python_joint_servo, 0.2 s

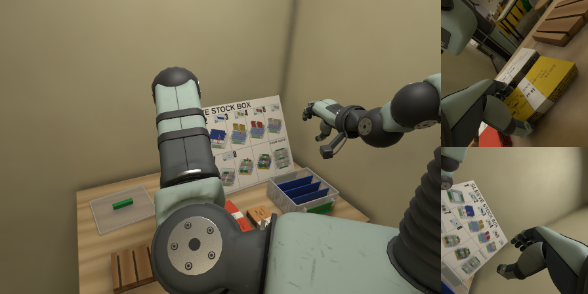R joints 145 12 63 121 42 35 -20, 499 61 312, 60 15 -78, 62 52 58, 48, tips 13 11 105, 18 70 106, 3 72 105, -10 73 102. L joints 121 24 -6 88 -8 -65 -157, 409 323 16, 1 0 -100, 78 63 1, 60, tips 13 -2 104, 18 -75 105, 4 -75 105, -11 -75 102. Torso joints 642. Base. Camera -138 148 584, 85 19 -49, 24 -97 3
right.servo_j([2.522, 0.217, 1.105, 2.120, 0.733, 0.618, -0.341])
right.gripper.move(0.048)
right.move_thumb(0.013, 0.011, 0.105)
right.move_index(0.018, 0.070, 0.106)
right.move_middle(0.003, 0.072, 0.105)
right.move_ring(-0.010, 0.073, 0.102)
left.servo_j([2.118, 0.425, -0.107, 1.538, -0.140, -1.140, -2.737])
left.gripper.move(0.060)
left.move_thumb(0.013, -0.002, 0.104)
left.move_index(0.018, -0.075, 0.105)
left.move_middle(0.004, -0.075, 0.105)
left.move_ring(-0.011, -0.075, 0.102)
torso.move(0.642)
base.move(0.000, 0.000, 0.000)

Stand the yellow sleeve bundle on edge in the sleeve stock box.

right.servo_j([2.517, 0.203, 1.076, 2.120, 0.700, 0.652, -0.345])
right.gripper.move(0.053)
right.move_thumb(0.013, 0.006, 0.105)
right.move_index(0.018, 0.072, 0.106)
right.move_middle(0.003, 0.071, 0.105)
left.servo_j([2.126, 0.425, -0.110, 1.542, -0.139, -1.142, -2.737])
left.gripper.move(0.043)
left.move_thumb(0.014, -0.024, 0.103)
left.move_index(0.017, -0.064, 0.105)
left.move_middle(0.004, -0.071, 0.104)
left.move_ring(-0.010, -0.073, 0.102)
torso.move(0.644)
